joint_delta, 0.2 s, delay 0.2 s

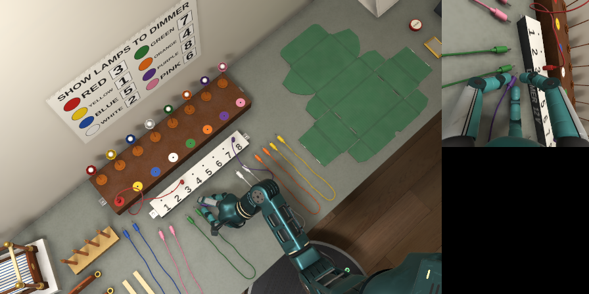R joints 35 5 92 43 -97 13, 505 -120 801, 77 3 -64, 36 -85 39, 20, tips 0 -18 152, 15 9 152, -16 9 153. Torso joints 678. Base. Camera 352 89 2211, 13 -27 -96, -91 -41 0

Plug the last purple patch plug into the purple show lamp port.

R500501495500503497494t500504501i497498500m504497500 B500500500
